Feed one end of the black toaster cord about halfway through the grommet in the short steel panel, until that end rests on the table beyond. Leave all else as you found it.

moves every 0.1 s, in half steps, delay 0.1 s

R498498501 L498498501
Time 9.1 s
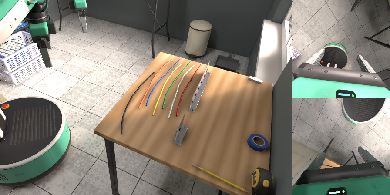C543 R420604410499600499467500594110e394575325 L432611491500600500533500406110e395567576

R498502501 L498502501
R497516502e503518501 L498516501e502518499
R497532502e501532502 L497532502e500534500
R498544501e499538498 L497544502e500544500
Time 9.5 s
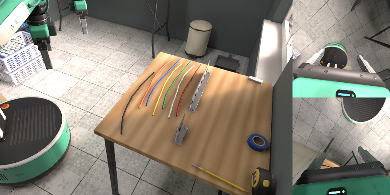C543 R420607410499600499467500594110e393576325 L432614491500600500533500406110e395568576

R498544501e499540498 L498546501e500546500
R497542499e500546500 L498544501e502546499
R498538501e503544501 L498538501e502542499
R497532502e503536501 L497530499e501534497
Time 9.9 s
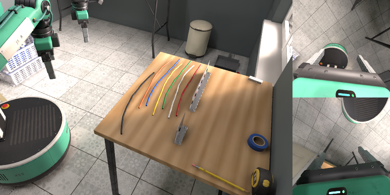C543 R420617410499600499467500594110e393585325 L432624491500600500533500406110e395578576

R497532502e503536501 L497532499e501536497
R497536499e503542501 L498538501e500542500
R498532501e504546502 L498532501e500540500
R498518501e507532503 L498518501e500526500
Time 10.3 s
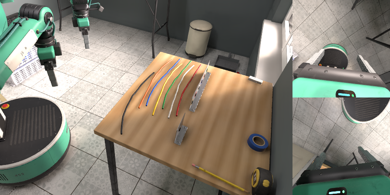C543 R420625410499600499467500594110e393594325 L432632491500600500533500406110e395586576

hold
L497498502
hold
hold
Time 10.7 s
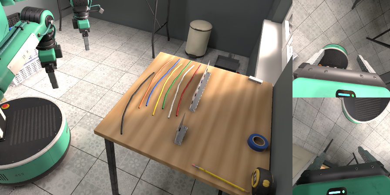C543 R420626410499600499467500594110e394597325 L432633491500600500533500406110e395589576

hold
R512502493500492500460
R530504484500482500460
R552508470499470498460
R570512462499460498460
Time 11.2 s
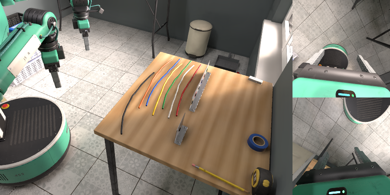C543 R423627408499600499461500592076e393597325 L432634491500600500533500406110e395589576

R581516455500454500465
R586518452499450498500
R587516451501450497500
R588516453501448497500
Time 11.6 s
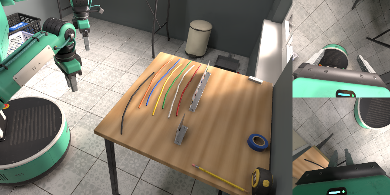C543 R441631399499600499433500574023e391598324 L432634491500600500533500406110e395589576

R588516453499448498500
R589516450499450498500
R587516451498450497500
R586516452498450497500
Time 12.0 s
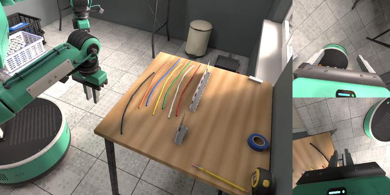C543 R460635388499600500410499544023e394600326 L432634491500600500533500406110e395589576

R580514458499454498500
R570512462499458498500
R553510472499468498500
R533504482499480498500
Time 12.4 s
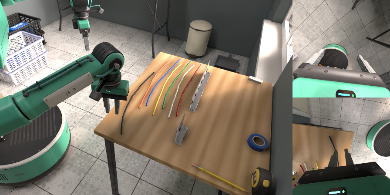C543 R478638378499600500401499510023e401604330 L432634491500600500533500406110e395589576

R520500490499488498500
R510498496501494497500
R503498498
R502498499499498498500
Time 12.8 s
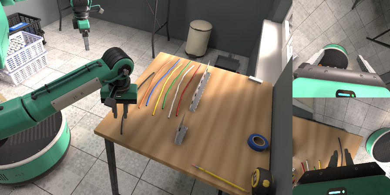C543 R484640375499600500400499499023e403605332 L432634491500600500533500406110e395589576

hold
hold
hold
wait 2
R496496500
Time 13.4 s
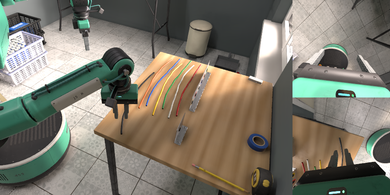C543 R484640375500600500400500498023e404605332 L432634491500600500533500406110e395589576

R496494500
hold
hold
hold
R498512501500502500500e499494498
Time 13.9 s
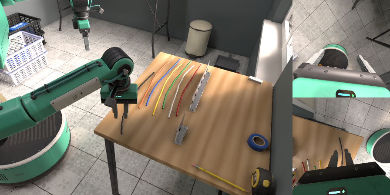C543 R484639375500600500400500498023e403605332 L432634491500600500533500406110e395589576

R498526501
R499536503500504500500
R499544503500504500500
R498540501
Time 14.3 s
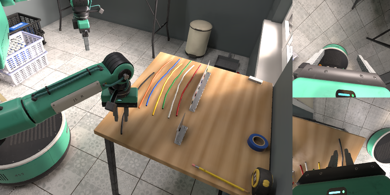C543 R484645375500600500400500500023e403604331 L432634491500600500533500406110e395589576

R498530501
R498520501
R498514501
R497506499
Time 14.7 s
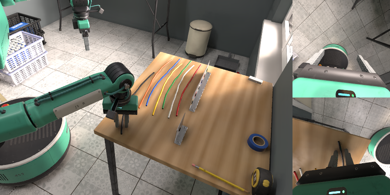C543 R484652375500600500400500501023e402606331 L432634491500600500533500406110e395589576

hold
R498508501
hold
R498506501500500500478
hold
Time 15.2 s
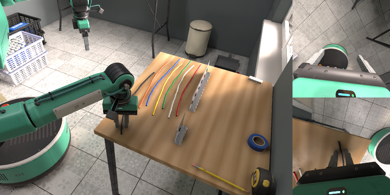C543 R484652375500600500400500501022e402606331 L432634491500600500533500406110e395589576

R500502500
hold
R500500500
R504484500500496500500
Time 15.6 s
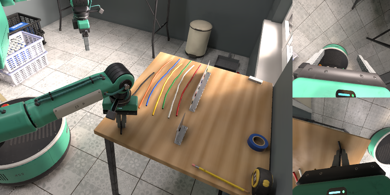C543 R484652375499600500400499501006e402606331 L432634491500600500533500406110e395589576

R512466500500490500500
R522444501499480498500
R532436502499472498500
R534454502500466500500
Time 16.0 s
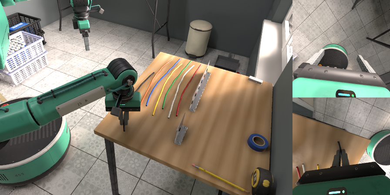C543 R487646375500600500400500493006e405606333 L432634491500600500533500406110e395589576

R530480503500464500500
R530494503499462498500
R532498502499462498500
R534500502500462500500
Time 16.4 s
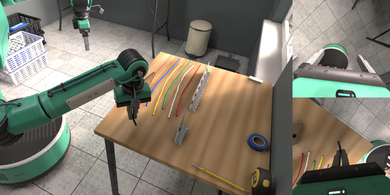C543 R495640375499600500406499466006e411606338 L432634491500600500533500406110e395589576

R537500503500462500500
R537502503501462497500
R537502503501462497500
R536502501499462498500
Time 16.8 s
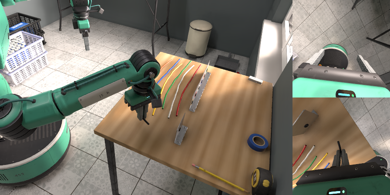C543 R503641376499600500419500441006e418606344 L432634491500600500533500406110e395589576

R534502502499462498500
R534502502499462498500
R532504502499462498500
R526504500499466498500
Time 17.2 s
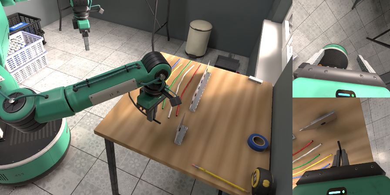C543 R511642376499600500440500420006e423606351 L432634491500600500533500406110e395589576

R523504500499472498500
R527508498499482498500
R527512498
R518510496500500500500
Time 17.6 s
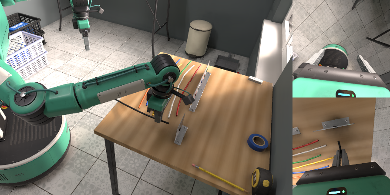C543 R518644376500600500458500409006e428606356 L432634491500600500533500406110e395589576

R510506496
R503502498
R500500500
hold
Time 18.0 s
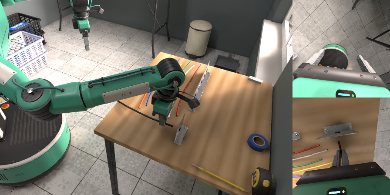C543 R521646375499600500458500409006e430606360 L432634491500600500533500406110e395589576

hold
hold
R507496496499502498500
R517498490
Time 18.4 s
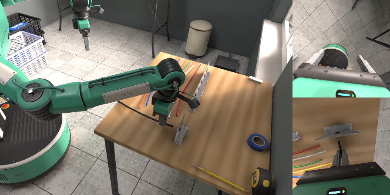C543 R521646375500600500458500409006e430606360 L432634491500600500533500406110e395589576

R515498491500502500500
R510498494
R507496496
R505496497
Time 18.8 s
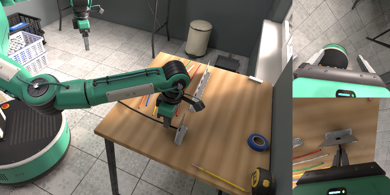C543 R525647373500600500457500410006e432605364 L432634491500600500533500406110e395589576

R503496498
R502496499
hold
hold
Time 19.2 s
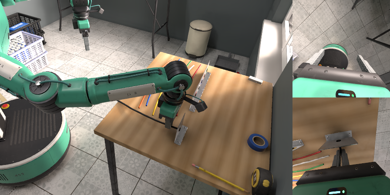C543 R526646372500600500457500410006e433604365 L432634491500600500533500406110e395589576

R509498495499500498500
R520498490498500497500
R523498491498500497500
R520498490498500497522
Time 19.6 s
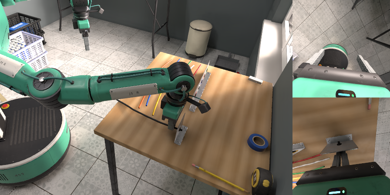C543 R529647371501600499457500410006e435603368 L432634491500600500533500406110e395589576

R512496493
hold
hold
hold
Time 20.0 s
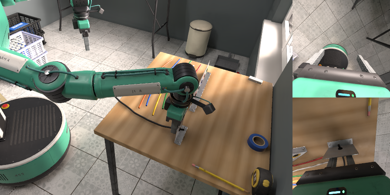C543 R532646369502600499457500410028e438600373 L432634491500600500533500406110e395589576

hold
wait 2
R495498503
hold
R494496501
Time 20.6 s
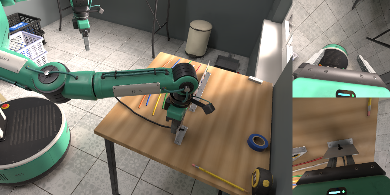C543 R532647369502600499457500410028e437601373 L432634491500600500533500406110e395589576

hold
hold
R485500507500500500506
R472504515
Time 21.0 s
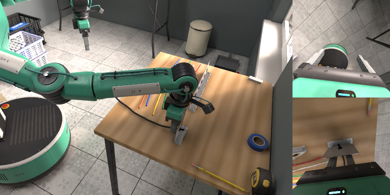C543 R531646369502600499457500410028e437601372 L432634491500600500533500406110e395589576

R454508521e467524443
R441510529503500501500
R433512532
R435512532502500503500
